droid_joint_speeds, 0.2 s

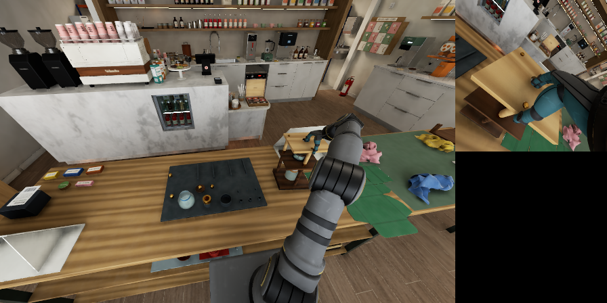R joints 40 35 -7 64 34 55 -50, 521 -333 1106, 1 3 -100, 99 -12 1, 64, tips 12 2 105, 20 79 106, 6 79 105. Torso joints 591. Base. Head -9 41. Camera 23 145 1571, 74 -11 -66, -15 -99 0

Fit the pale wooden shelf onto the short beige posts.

[0.01, 0.00, 0.01, 0.05, 0.02, -0.05, -0.04, 0.40, 0.000, 0.000, 0.000, 0.000, 0.000, 0.000, 0.000, 0.000, 0.000, 0.000, 0.000, 0.000, 0.00, 0.00, 0.00]
